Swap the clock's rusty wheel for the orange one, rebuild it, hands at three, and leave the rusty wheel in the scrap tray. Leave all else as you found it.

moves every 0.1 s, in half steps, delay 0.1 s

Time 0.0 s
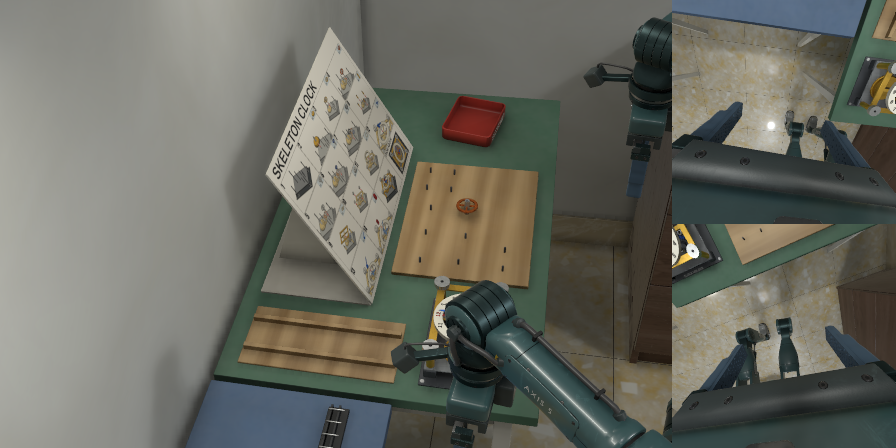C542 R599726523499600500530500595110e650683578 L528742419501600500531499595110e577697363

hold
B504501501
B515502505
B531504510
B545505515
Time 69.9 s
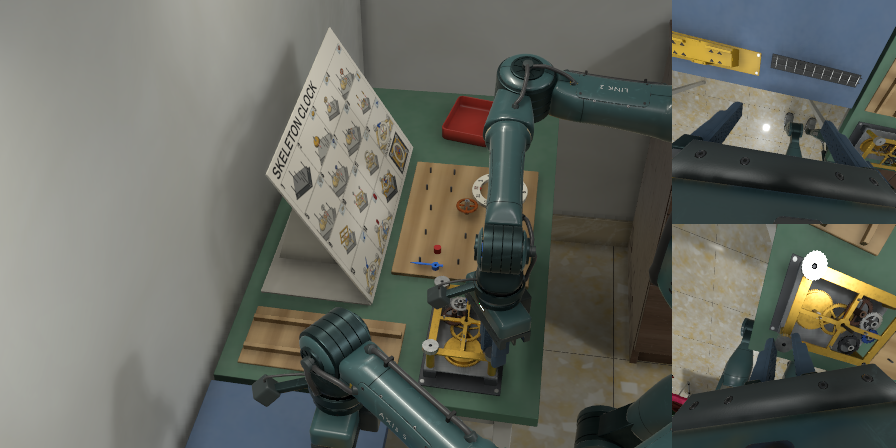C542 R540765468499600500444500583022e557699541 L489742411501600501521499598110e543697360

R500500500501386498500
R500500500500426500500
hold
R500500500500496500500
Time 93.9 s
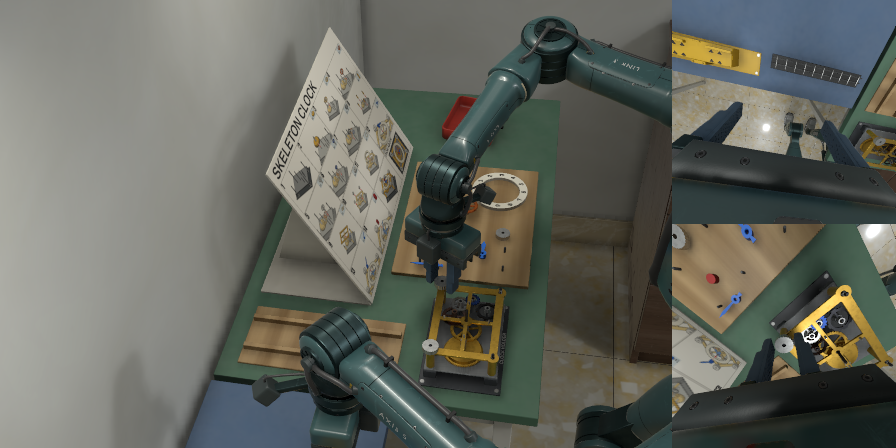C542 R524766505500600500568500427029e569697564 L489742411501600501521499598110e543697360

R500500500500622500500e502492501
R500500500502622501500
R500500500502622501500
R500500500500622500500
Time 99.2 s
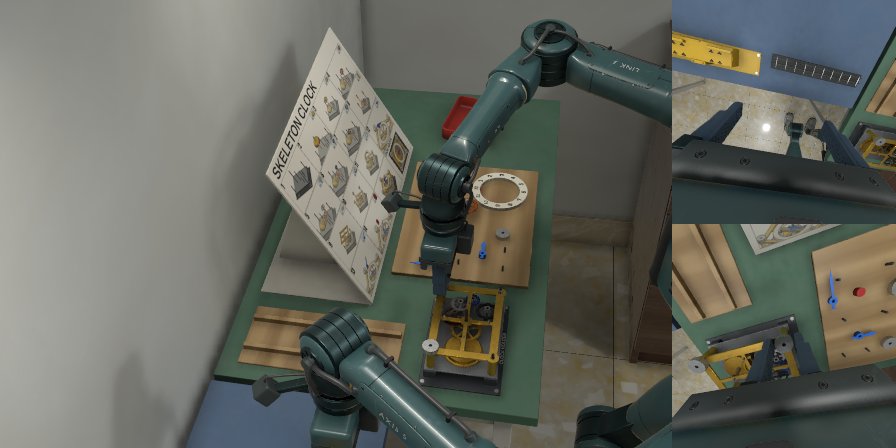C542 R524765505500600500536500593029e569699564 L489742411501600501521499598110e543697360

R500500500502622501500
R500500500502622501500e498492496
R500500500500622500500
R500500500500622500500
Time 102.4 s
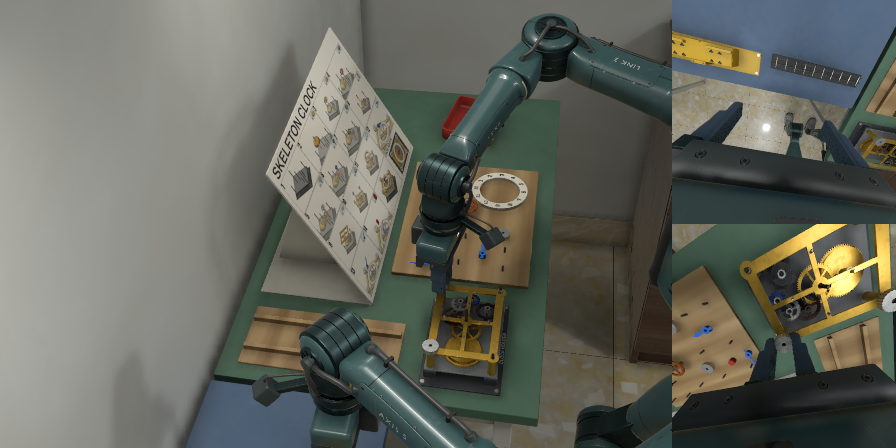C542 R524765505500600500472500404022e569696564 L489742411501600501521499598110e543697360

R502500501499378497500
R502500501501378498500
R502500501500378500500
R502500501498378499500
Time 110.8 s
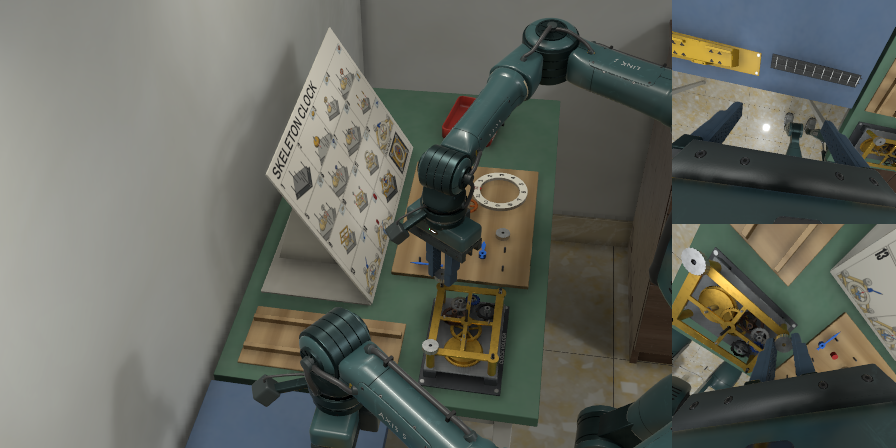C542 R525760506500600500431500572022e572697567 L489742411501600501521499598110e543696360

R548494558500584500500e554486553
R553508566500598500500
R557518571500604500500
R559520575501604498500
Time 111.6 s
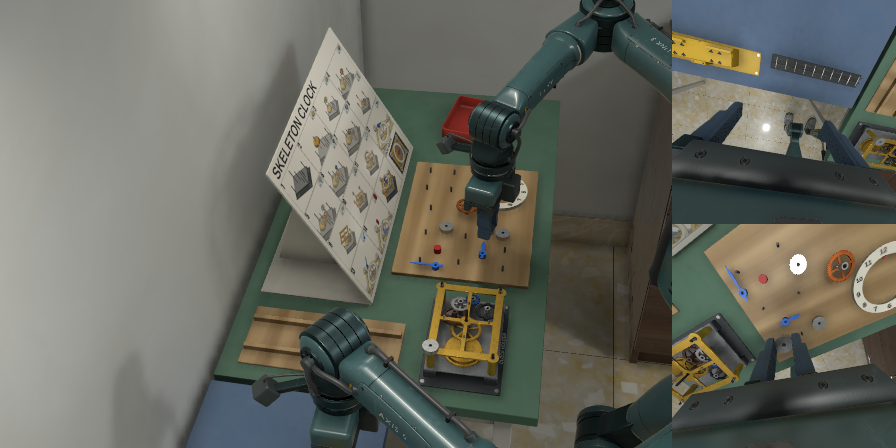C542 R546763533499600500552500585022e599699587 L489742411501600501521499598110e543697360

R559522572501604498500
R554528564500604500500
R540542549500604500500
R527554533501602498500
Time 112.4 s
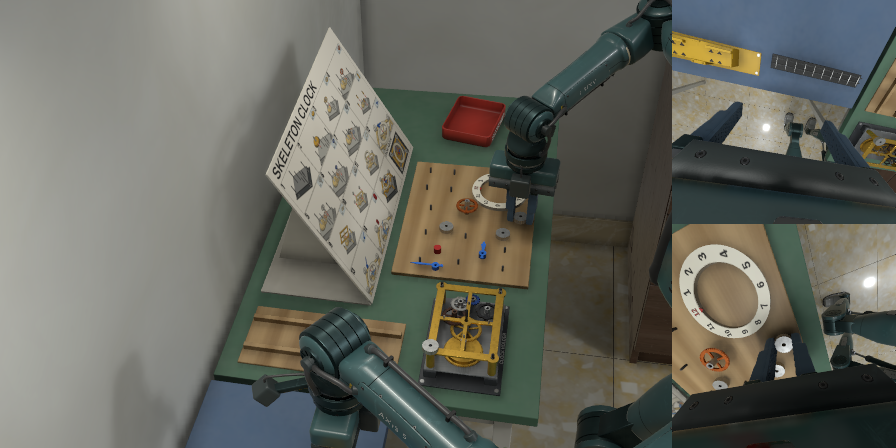C542 R562778554500600500593500464022e623705594 L489742411501600501521499598110e543696360

hold
hold
R500500500500500500500
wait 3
R500500500500500500510
R500500500500500500508
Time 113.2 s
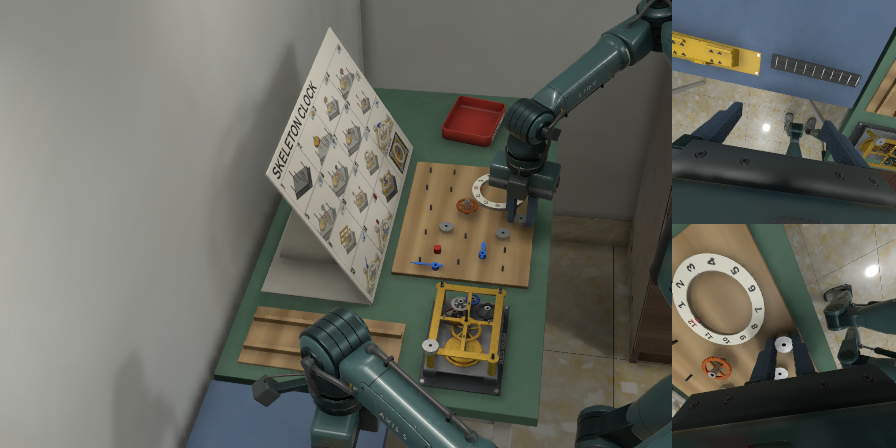C542 R562779554500600500591500458022e623705594 L489742411501600501521499598110e543696360

hold
hold
R498490499
R497468498
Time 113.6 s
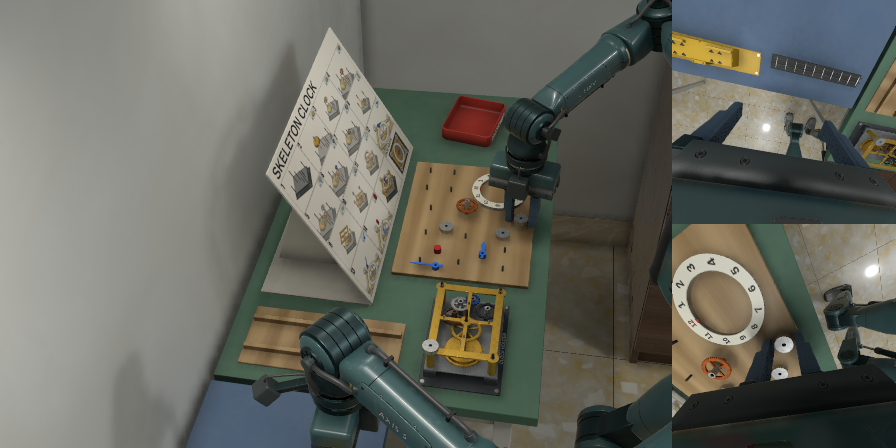C542 R562779554501600500591500458030e623705594 L489742411501600501521499598110e543696360

R491450485500510500500
R475450456500536500500
R460458432500562500500
R449470416502582501500
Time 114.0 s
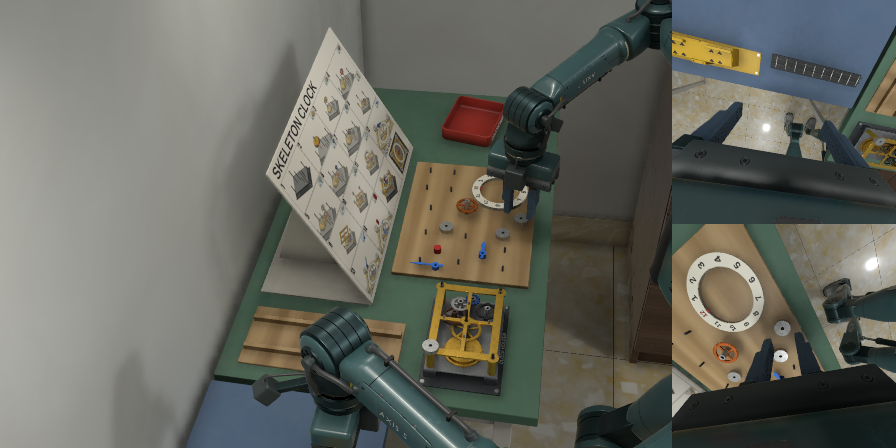C542 R560770549500600500585500448030e620703593 L489742411501600501521499598110e543696360

R447478408502594501500e391486470 Le500502500
R445482402500600500500e389486459
R443480403500600500500e392486449
R444480401500600500500
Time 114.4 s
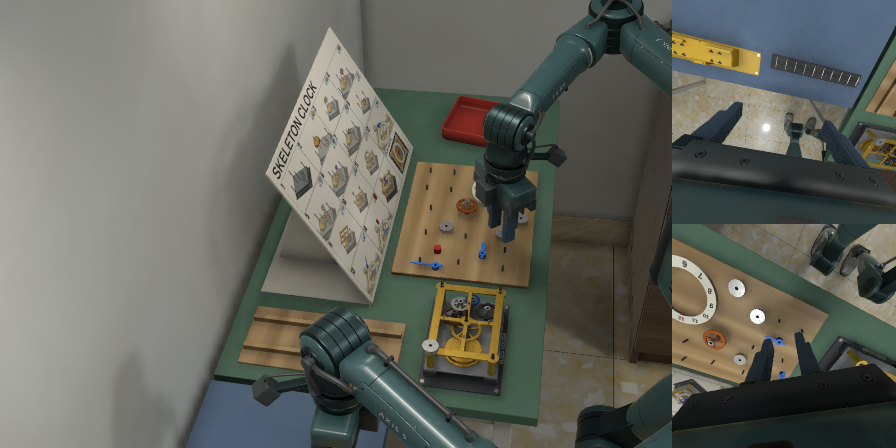C542 R548764527500600500528500404030e592700584 L489742411501600500521499598110e543697360

R444480401500600500500
R444482401501600503500
R443482403501598503500
R441480402499598502500
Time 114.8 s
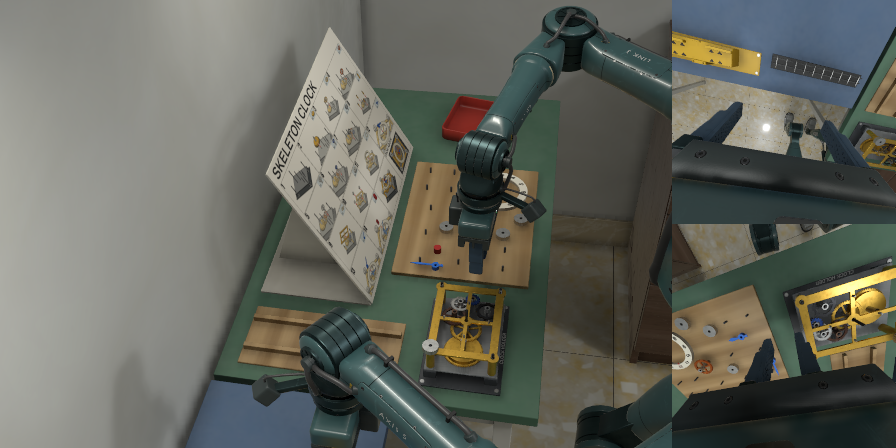C542 R537760509501600500465500406030e577699572 L489742411501600500521499598110e543697360

R443480403499598502500
R446482405500600500500e441484406
R448488409500598500500
R451502415501598503500
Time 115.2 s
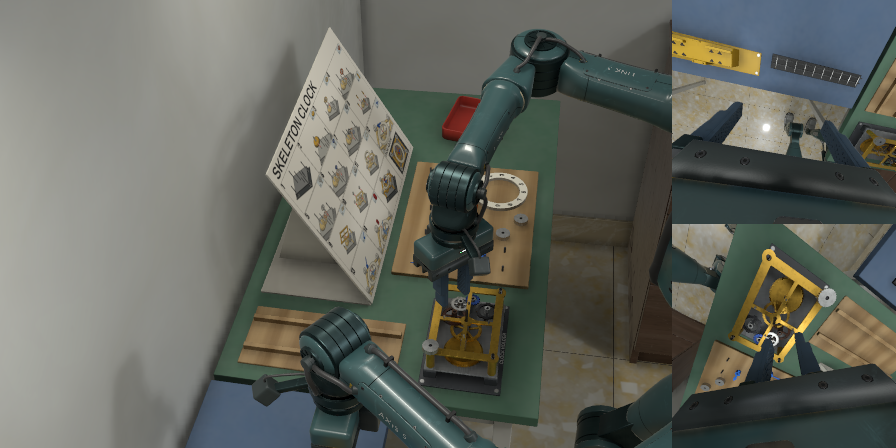C542 R524756485501600500408501462030e560696548 L489742411501600501521499598110e543697360

R461520431501592503500
R476532459499576502500
R490534486499552502500
R498520499500526500500
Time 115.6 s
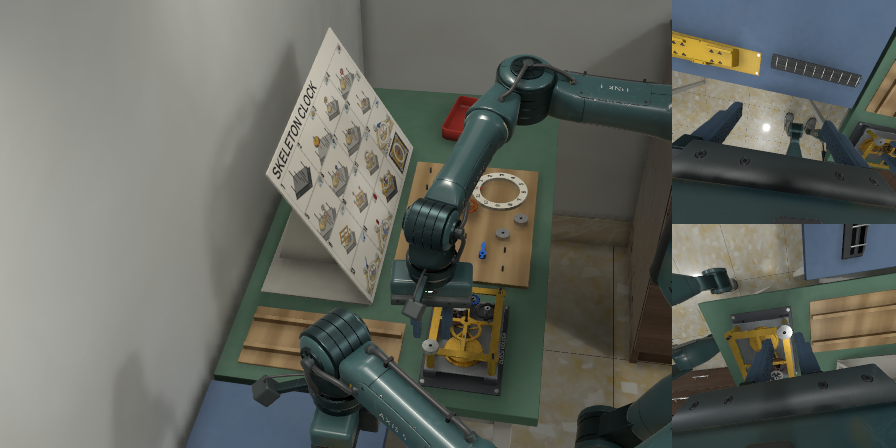C542 R518760472500600500402500521030e556699537 L489742411501600501521499598110e543697360

R500506500500508500500
R500500500
hold
hold
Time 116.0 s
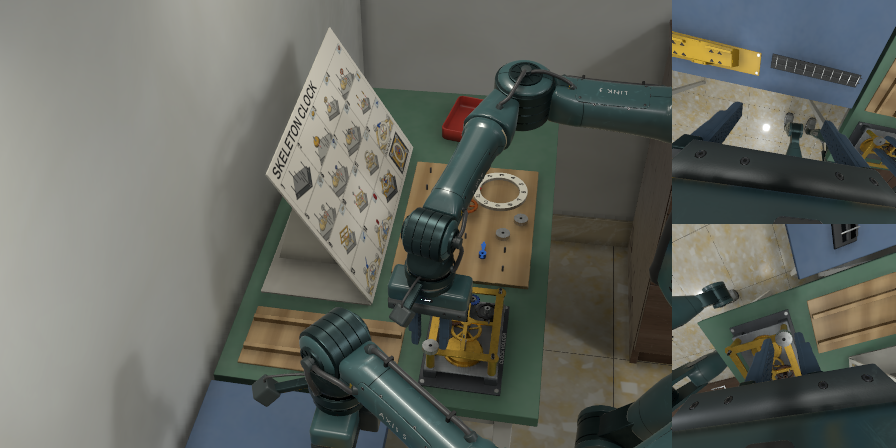C542 R518762472500600500404500528030e556699537 L489742411501600501521499598110e543697360

R500510500
R502520501
R502522501
R500514500
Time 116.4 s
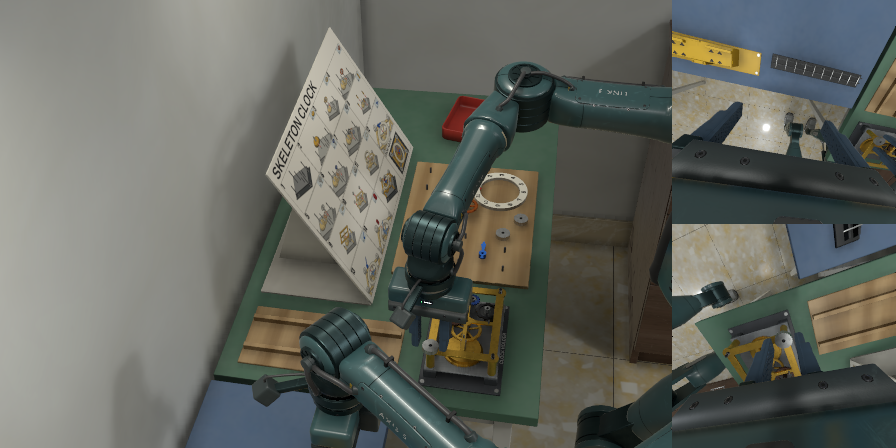C542 R518764472500600500404500528030e556700537 L489742411501600501521499598110e543697360

hold
R500502500
R500500500500500500470
hold
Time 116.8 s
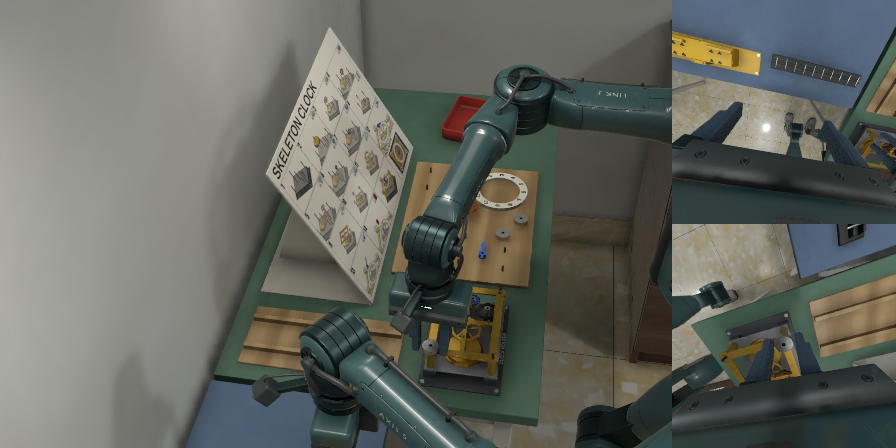C542 R518766473500600500404500528030e556701537 L489742411501600501521499598110e543697360

R500500500
hold
hold
hold
R500500500500450500500
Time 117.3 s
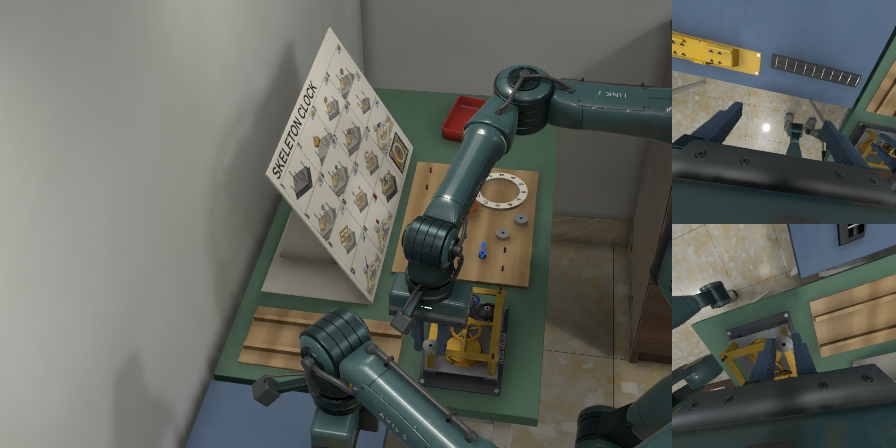C542 R518766473500600500404500528023e556701537 L489742411501600501521499598110e543697360

R499500502500400500500
R500500500500380500500
R500500500500378500500
R500500500500376500500
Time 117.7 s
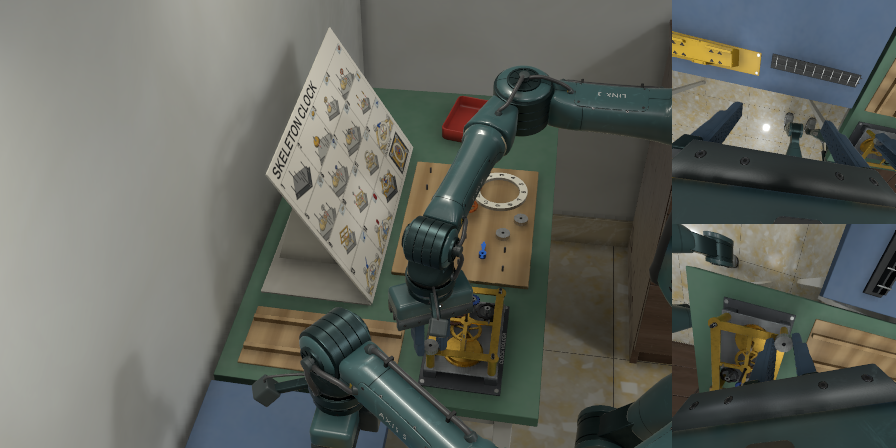C542 R518766472500600500413500450023e556702537 L489742411501600501521499598110e543697360

R502500501500378500500
R502500501499378497500
R502500501499378497500
R502500501500376500500
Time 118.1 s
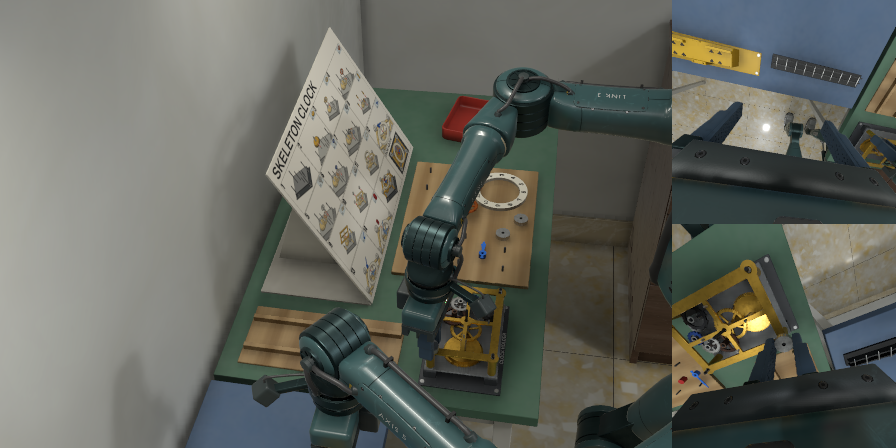C542 R517766472500600500484500401023e556703537 L489742411501600501521499598110e543697360

R502500501500376500500
R501500503500378500500
R501500503501378498500
R501500503501378498500
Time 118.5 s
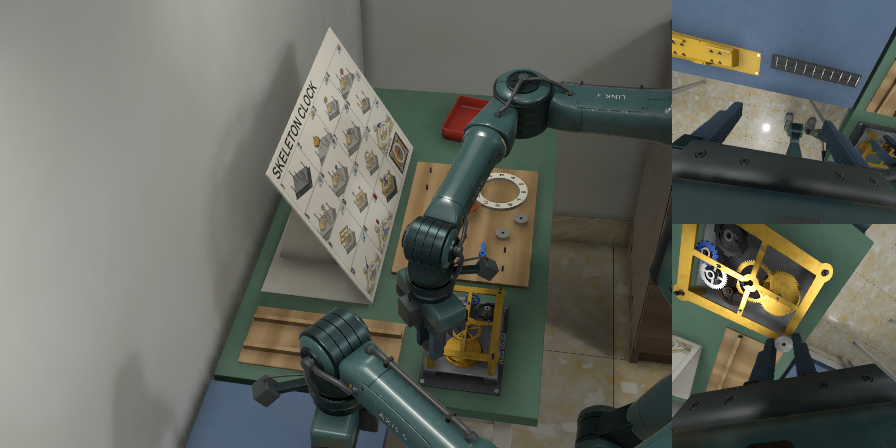C542 R517766472500600500568500427023e556703537 L489742411501600501521499598110e543697360

R501500503501378498500
R501500503499378497500
R501500503499378497500
R501500503501378498500
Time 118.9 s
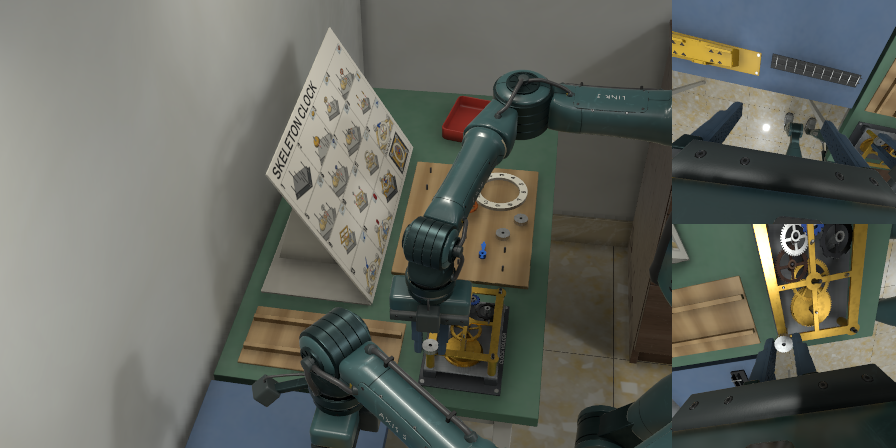C542 R518766472500600500600500507023e556704537 L489742411501600501521499598110e543697360

R500500504500378500500
R500500504501378498500
R500500504501378498500
R498500503500378500500
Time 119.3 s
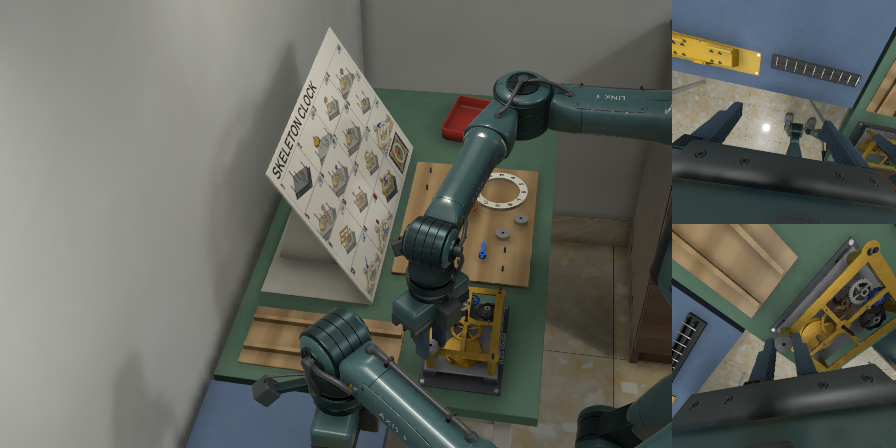C542 R518766472500600500557500582023e556704537 L489742411501600501521499598110e543697360

R498500503500378500500
R498500503500378500500
R499500502500378500500
R499500502500378500500
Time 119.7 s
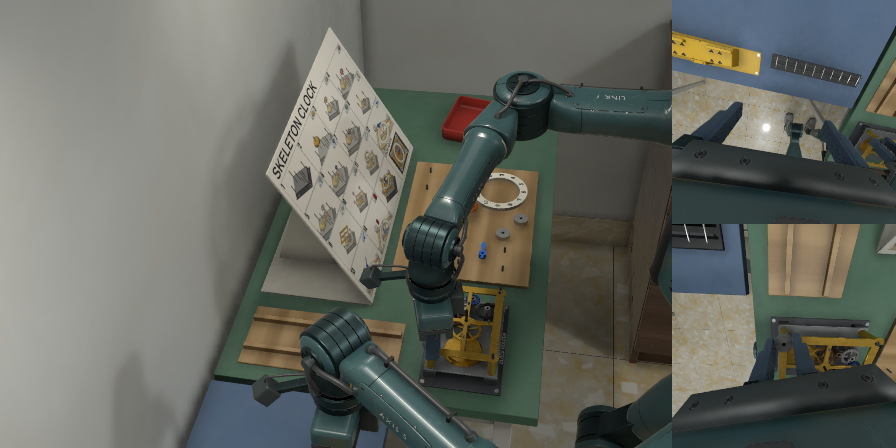C542 R518766472500600500482500598023e556704537 L489742411501600501521499598110e543697360

R499500502500384500500
R499500502500428500500
R499500502500474500500
hold
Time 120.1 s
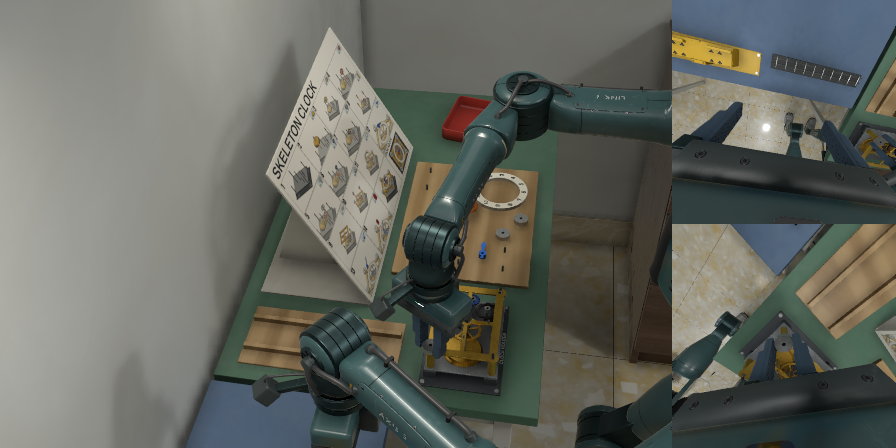C542 R518766472500600500426500567023e556704538 L489742411501600501521499598110e543697360

R499500502500500500500
hold
R499500502500506500510
R499500502500532500505
R499500502500564500500
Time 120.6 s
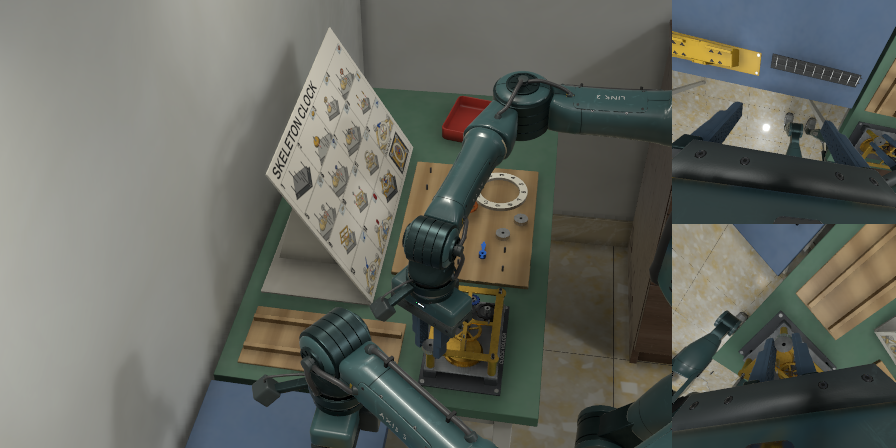C542 R518766473500600500428500569028e556704538 L489742411501600501521499598110e543697360

R501500498500594500500
R501500498500612500500e498492496
R501500498500620500500
R500500500500622500500
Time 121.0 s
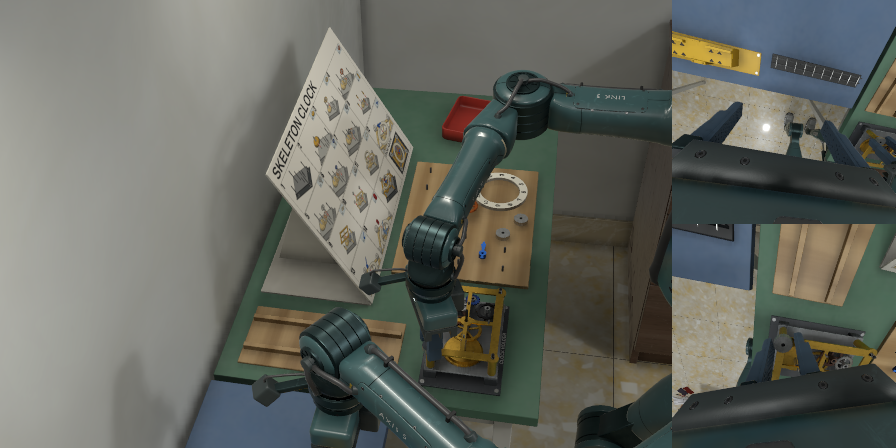C542 R518766473500600500501500600028e556703537 L489742411501600501521499598110e543697360

R500500500500622500500
R500500500500622500500
R500500500502624501500
R500500500502622501500
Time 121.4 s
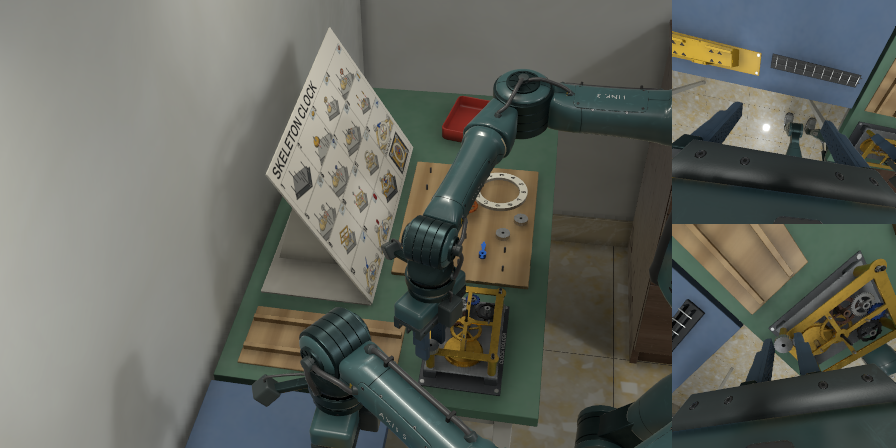C542 R518766473500600500579500562028e556703537 L489742411501600501521499598110e543697360

R500500500500622500500
R500500500500622500500
R500500500500622500500
R500500500502622501500
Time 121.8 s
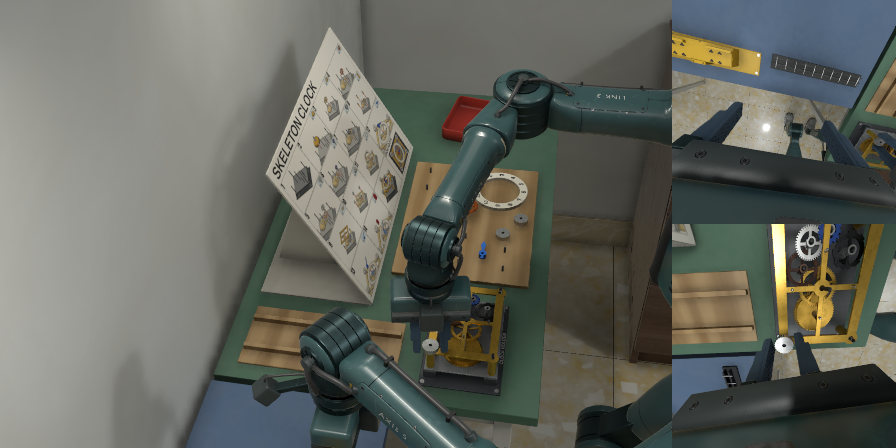C542 R518766473500600500597500477028e556703537 L489742411501600501521499598110e543697360

R500500500502624501500
R500500500502622501500
R500500500499622502500
R500500500499622502500
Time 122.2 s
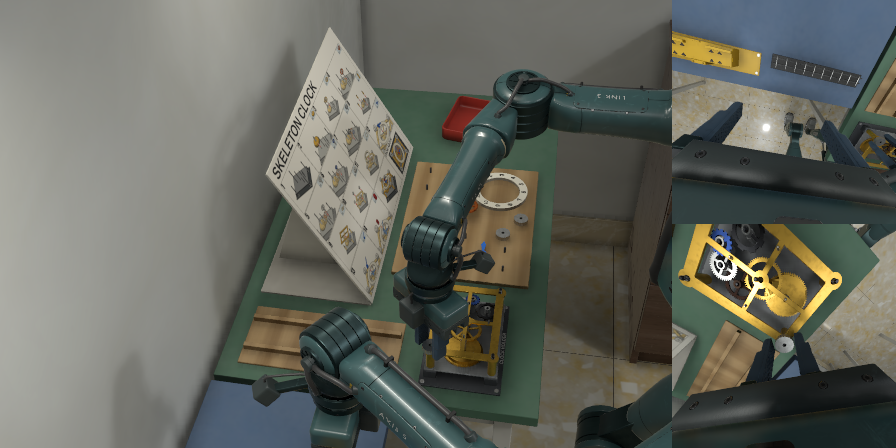C542 R518766473500600500552500415028e556703537 L489742411501600501521499598110e543697360

R500500500500622500500e500492500 Le500500500
R500500500500622500500
R500500500502622501500
R500500500502622501500
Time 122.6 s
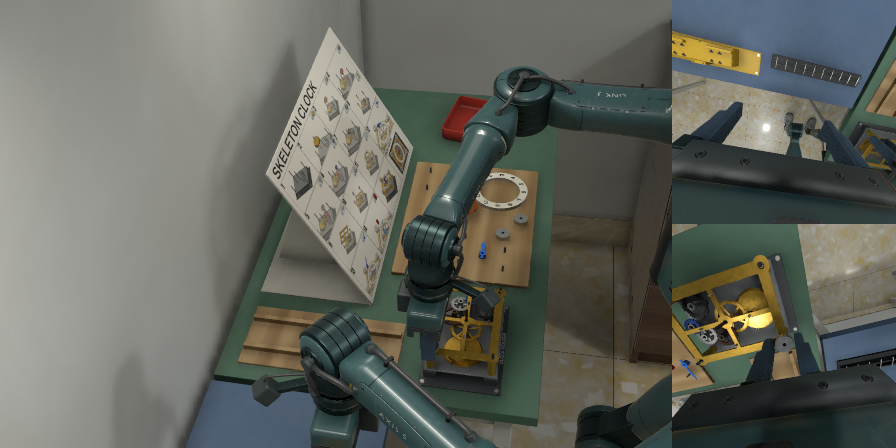C542 R518766473500600500466500406028e556702537 L489742411501600501521499598110e543697360

R500500500500622500500
R500500500500622500500
R500500500500622500500
R500500500500614500500
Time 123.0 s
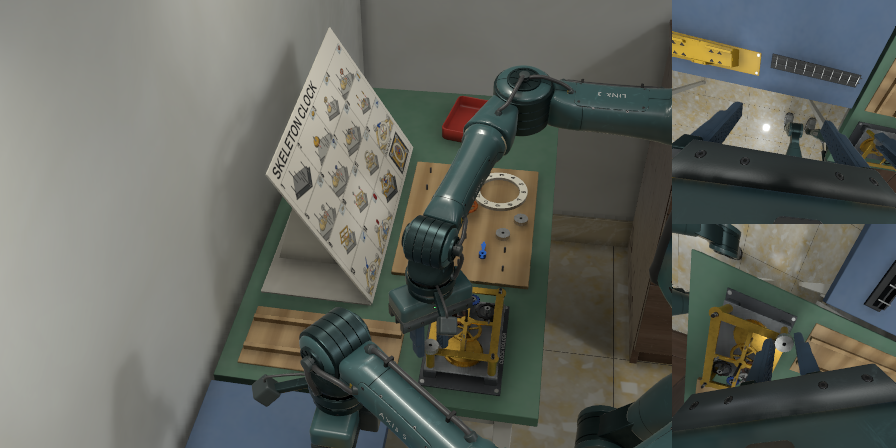C542 R518766473500600500405500468028e556702537 L489742411501600501521499598110e543697360

R500500500500572500500
R500500500500528500500
R500500500
hold
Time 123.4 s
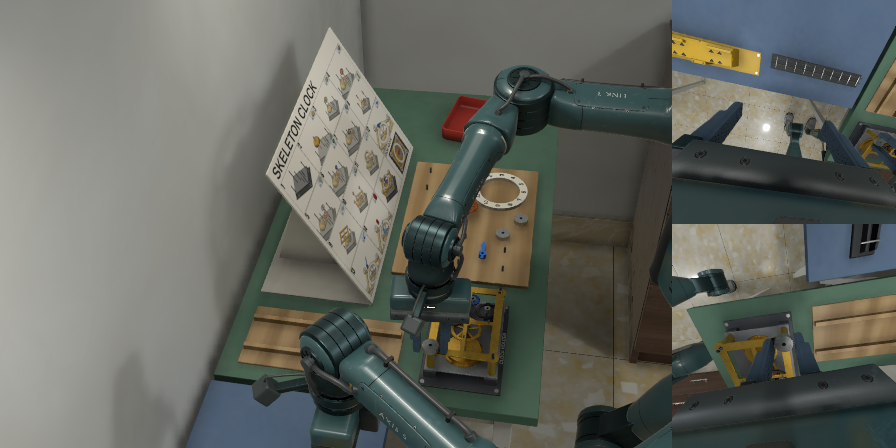C542 R518766473500600500401500512028e556701537 L489742411501600501521499598110e543697360

R500500500500494500471
R500500500500468500500
R500500500500436500500
R500500500500408500500
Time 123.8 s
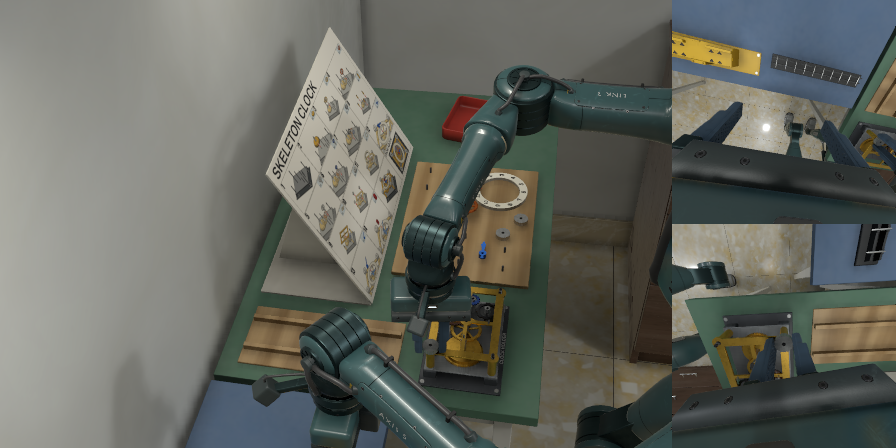C542 R518766473500600500400500496023e556702537 L489742411501600501521499598110e543697360

R500500500500388500500
R500500500500380500500
R502500501500378500500
R502500501500378500500
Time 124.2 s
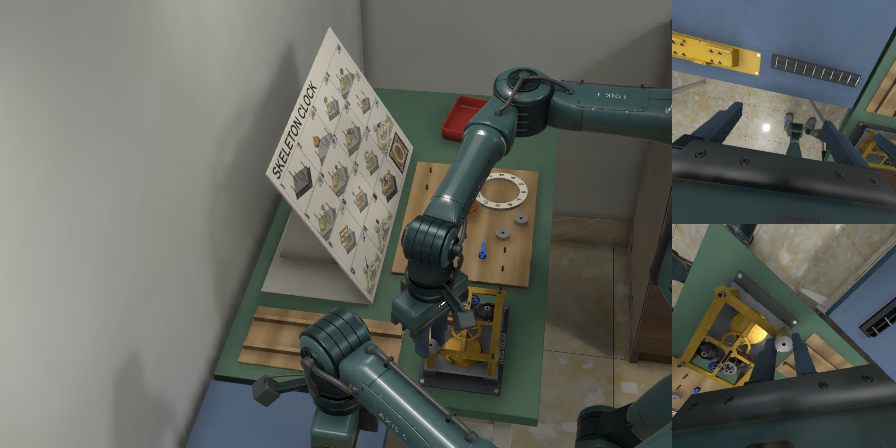C542 R517766472500600500443500418023e556702537 L489742411501600501521499598110e543697360

R502500501501378498500
R502500501501378498500
R502500501499378497500
R501500503498378499500
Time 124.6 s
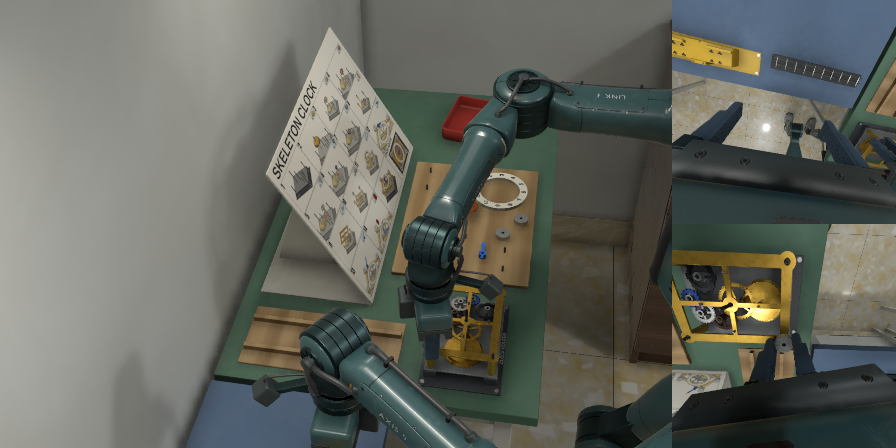C542 R518766472500600500529500404022e556703537 L489742411501600501521499598110e543697360

R501500503498376499500
R501500503500378500500
R501500503500378500500
R501500503500378500500
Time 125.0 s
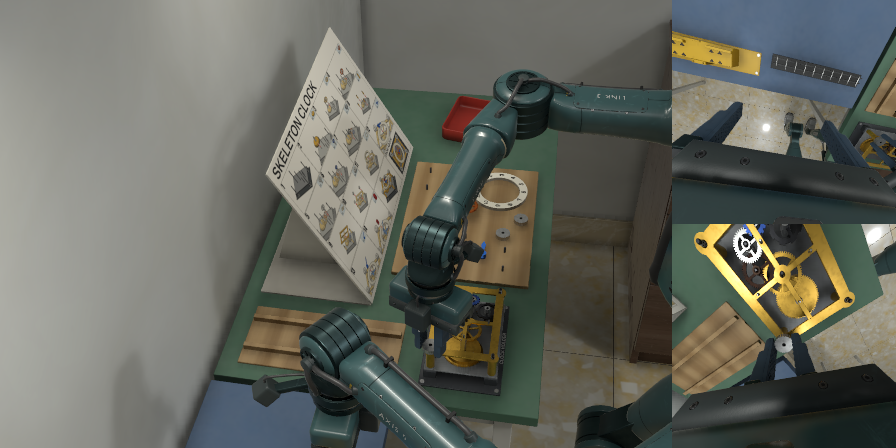C542 R518766472500600500593500463022e556703537 L489742411501600501521499598110e543697360

R501500503501378498500
R501500503501378498500
R501500503501378498500
R501500503501378498500
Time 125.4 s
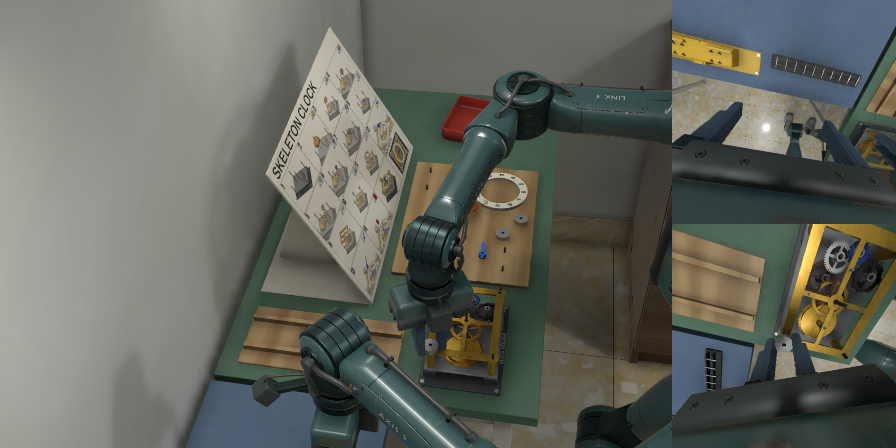C542 R518766472500600500592500540022e556704537 L489742411501600501521499598110e543697360

R501500503501378498500
R501500503501378498500
R501500503501378498500
R501500503501378498500
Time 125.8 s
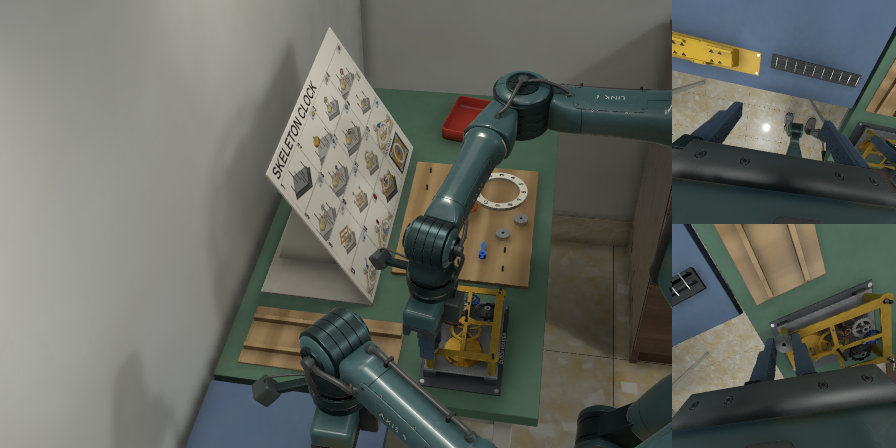C542 R518766472500600500515500599022e556704537 L489742411501600501521499598110e543697360

R501500503501378498500
R501500503501378498500
R501500503501386498500
R501500503500426500500
